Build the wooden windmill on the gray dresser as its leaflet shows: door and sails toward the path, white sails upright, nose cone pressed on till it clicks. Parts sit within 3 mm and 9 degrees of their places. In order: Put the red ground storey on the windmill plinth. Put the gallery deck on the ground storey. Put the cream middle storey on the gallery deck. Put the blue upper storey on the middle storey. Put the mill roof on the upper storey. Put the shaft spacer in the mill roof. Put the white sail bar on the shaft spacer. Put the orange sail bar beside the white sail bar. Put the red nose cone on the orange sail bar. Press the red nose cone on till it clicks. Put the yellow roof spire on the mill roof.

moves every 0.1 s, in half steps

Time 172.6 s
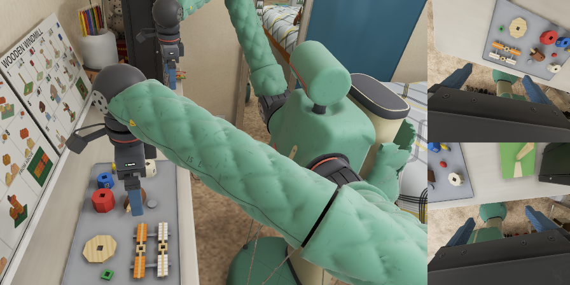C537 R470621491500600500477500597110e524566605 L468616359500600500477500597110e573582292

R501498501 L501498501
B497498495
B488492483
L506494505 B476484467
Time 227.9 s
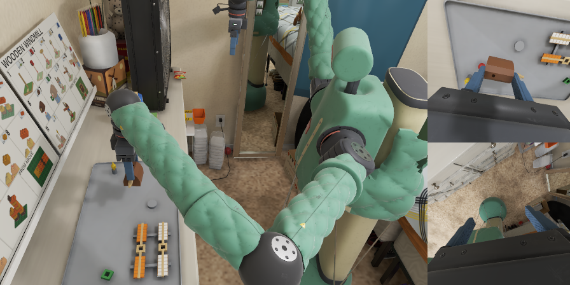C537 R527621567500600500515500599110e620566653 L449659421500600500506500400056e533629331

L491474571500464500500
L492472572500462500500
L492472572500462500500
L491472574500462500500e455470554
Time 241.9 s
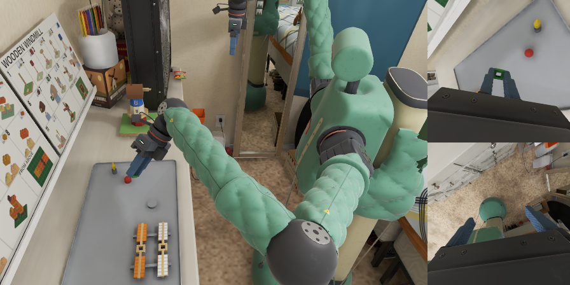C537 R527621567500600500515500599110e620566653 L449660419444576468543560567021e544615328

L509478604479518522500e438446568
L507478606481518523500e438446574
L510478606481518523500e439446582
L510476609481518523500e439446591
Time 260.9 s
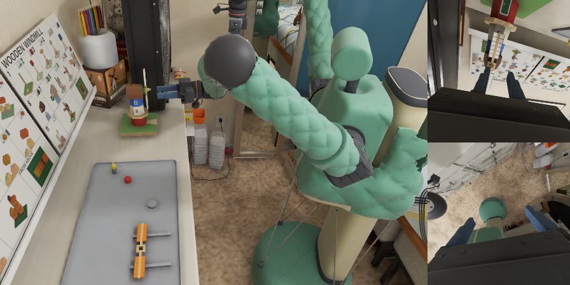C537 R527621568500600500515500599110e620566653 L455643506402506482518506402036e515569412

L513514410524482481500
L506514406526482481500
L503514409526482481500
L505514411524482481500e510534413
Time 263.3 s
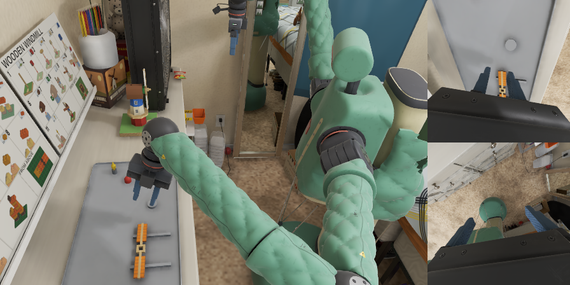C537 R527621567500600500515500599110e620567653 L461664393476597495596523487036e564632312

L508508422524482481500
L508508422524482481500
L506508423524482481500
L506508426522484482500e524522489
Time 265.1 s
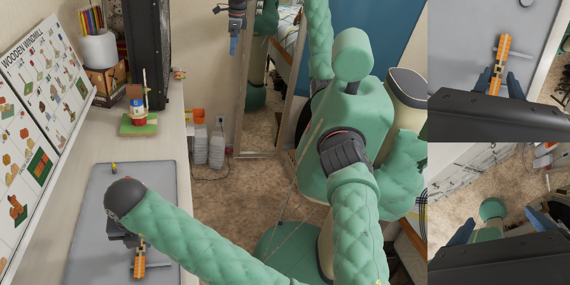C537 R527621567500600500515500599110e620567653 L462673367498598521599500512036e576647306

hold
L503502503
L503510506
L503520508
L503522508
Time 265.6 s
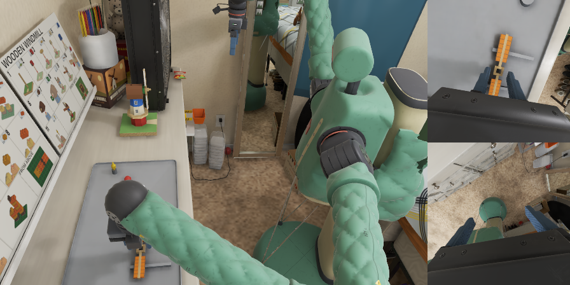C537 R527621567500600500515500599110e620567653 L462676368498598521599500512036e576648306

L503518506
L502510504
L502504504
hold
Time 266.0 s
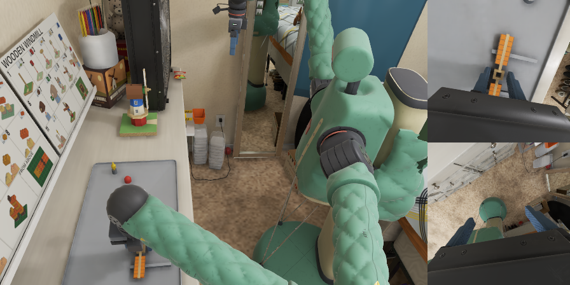C537 R527621567500600500515500599110e620567653 L462679369498598521599500512036e576649306

hold
L503496500500500500476
hold
hold
hold
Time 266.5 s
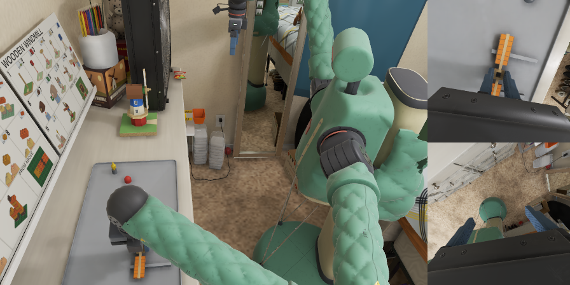C537 R527621567500600500515500599110e620567653 L462679368498598521599500512021e576649306

hold
hold
L503484503
L502472504
L502454510500500503500
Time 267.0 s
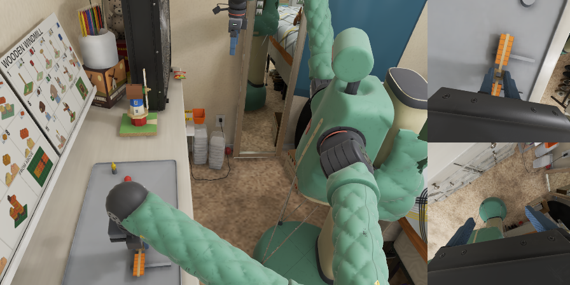C537 R527621567500600500515500599110e620567653 L462676369498598521599500512021e576648306

L502442518499500507500
L500446550496500516500
L498464581496500524500e485476508
L496474601497500530500e485474508
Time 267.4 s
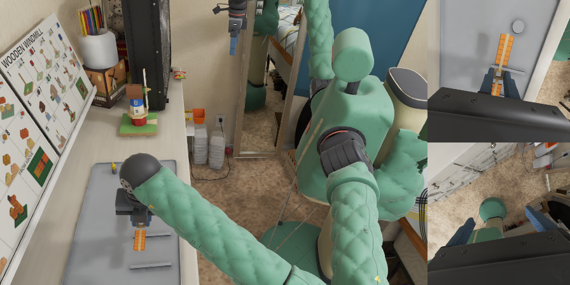C537 R527621567500600500515500599110e620567654 L461666382484597518598514512021e574645307

L496478603497500533500e485476508
L496482603497500533500e480474509
L496480603497500533500
L497480605497500533500
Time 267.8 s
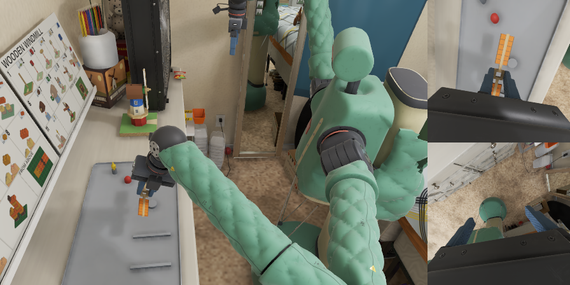C537 R527621567500600500515500599110e620566653 L460663404461591515592538511021e570639309

L497480605498500531500
L497480605497500533500e457456525
L496480603497500533500e453450530
L497478602497502533500e449444537
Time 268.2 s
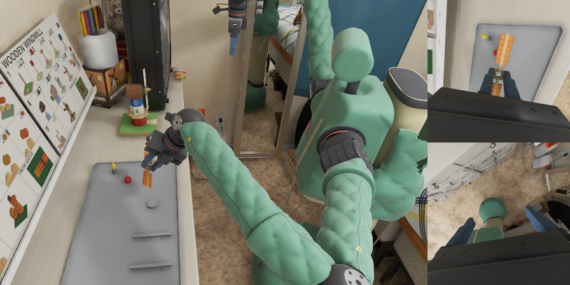C537 R527621567500600500515500599110e620567653 L458659427440579513580559510021e561630314

L499478603497502533500
L499478606497500533500
L497478602498500531500e428442561
L497476605497500533500e424438569
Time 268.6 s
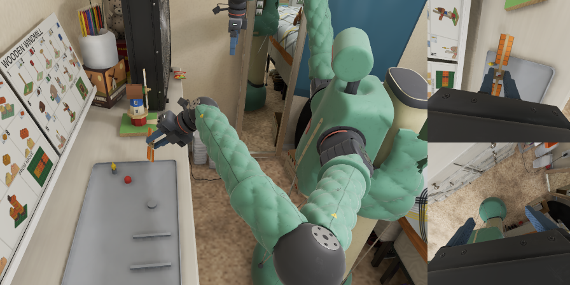C537 R527621567500600500515500599110e620566653 L457655450423562511563577508021e548617325

L500478602497500533500e422444577
L502478603497500533500e418446584
L502474606495500534500e414448594
L500474602495500531500e417454603
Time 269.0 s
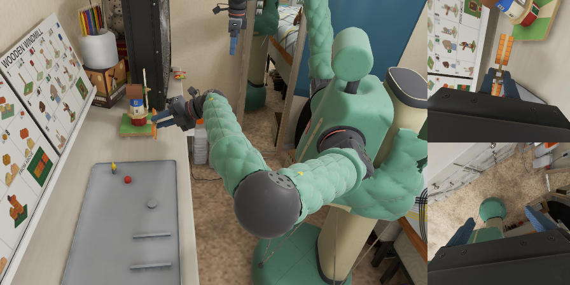C537 R527621567500600500515500599110e620566653 L457650473410542509543590506021e531604343

L500478602495500531500e420460608
L502476603497500533500e421462618
L503476602497500533500e427468621
L503474602495500534500e431472625
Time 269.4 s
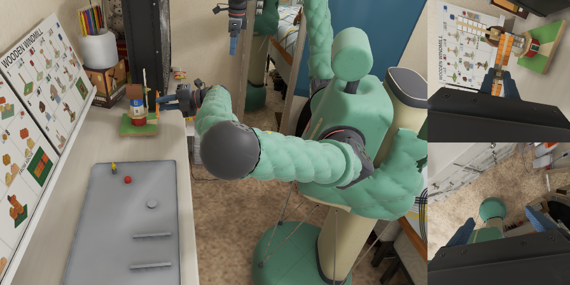C537 R527621568500600500515500599110e620566653 L457646493403522508523597503021e515595368

L501476595495500531500e441478623
L494480582497500527500e453484605
L485484563498500523500e466494583
L481490532499500513500
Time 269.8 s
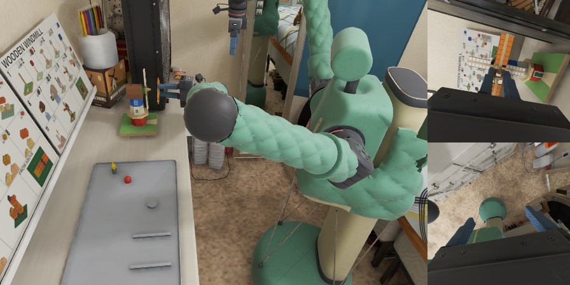C537 R527622568500600500515500599110e620566653 L454642513400501508501600500021e506591391

L483494509
L491496497
L497496497
hold
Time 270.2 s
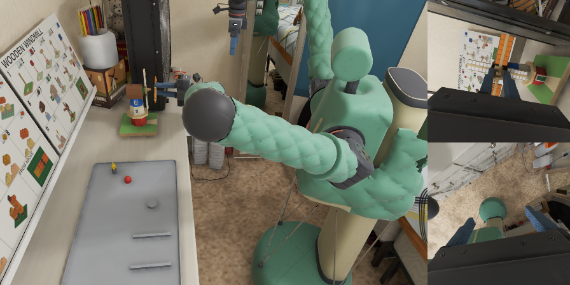C537 R527621567500600500515500599110e620566653 L452642513400500508500600500021e505591393

hold
hold
hold
L503498494
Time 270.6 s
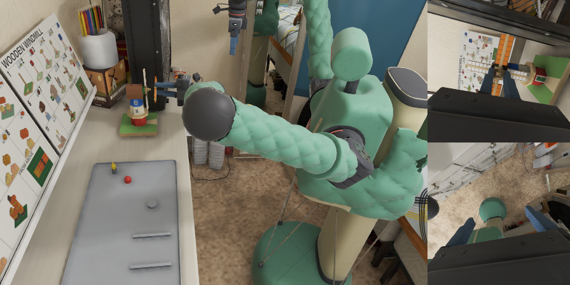C537 R527621568500600500515500599110e620566653 L452642513400501508501600500021e505591393

L503498491
hold
hold
L503498497
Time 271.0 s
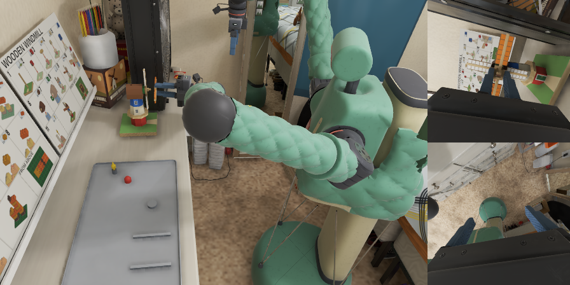C537 R527621568500600500515500599110e620566653 L452642512400501508501600500021e505591392

hold
hold
L496496496500500503500
L489496497
L486498498
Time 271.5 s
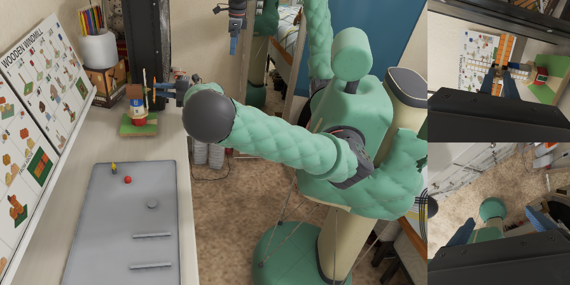C537 R527621568500600500515500599110e620566653 L451642512400499508499600500021e505592392

L487498496
L490496496
L490496496e497500503
L489496495
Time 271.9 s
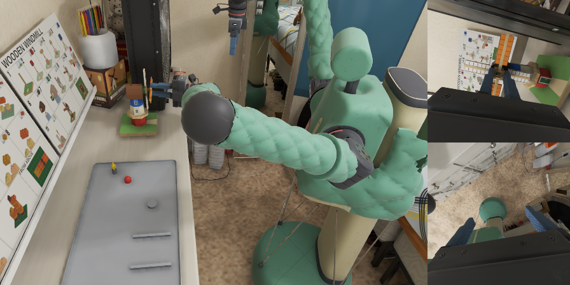C537 R527621568500600500515500599110e620566653 L448642512400499508499600500021e504592392

L490496496
L490500496
L491498495
L496498496
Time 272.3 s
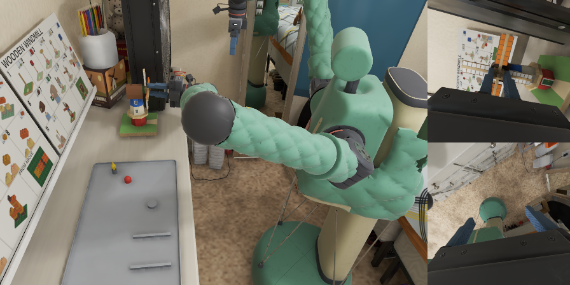C537 R527621568500600500515500599110e620566653 L445642512400499508499600500021e504592391

hold
hold
hold
L501496499500500500511
hold
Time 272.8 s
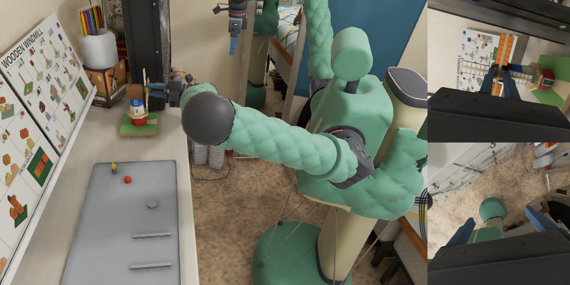C537 R527621568500600500515500599110e620566653 L445642512400500508500600500029e504592391

hold
L503498497
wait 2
L513496495
L525498494
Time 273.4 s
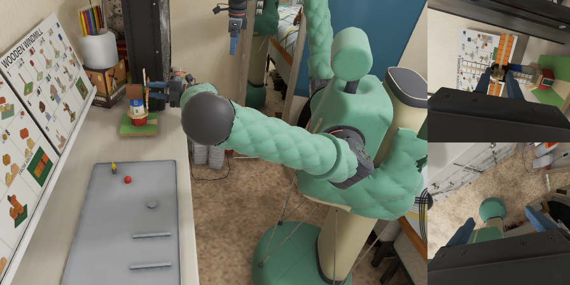C537 R527621568500600500515500599110e620566653 L446642512400500508500600500032e504592391

L544498492e501496501
L556498487498500496504e507492498
L554504469501498484500e513498471
L542510449503496473500e520508447
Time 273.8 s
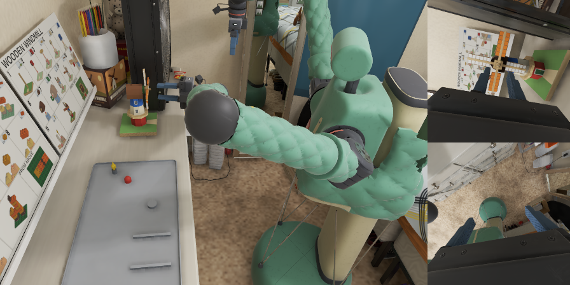C537 R527621568500600500515500599110e620566653 L456643508400505508505600500036e507591388

L528512438505494466500e525512436
L515512437503494465500e526514434
L511512439502494463500e529516434
L508512442502494466500e528518436
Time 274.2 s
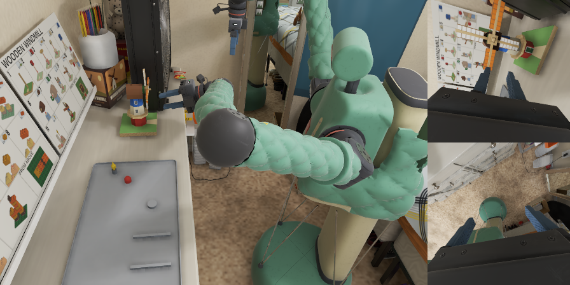C537 R527621567500600500515500599110e620566653 L460646495405530504531595503036e514592373

L507514440503494465500e529522437
L504514438503494465500e531522438
L500514436503494465500e529526440
L497516436503494465500e527528445
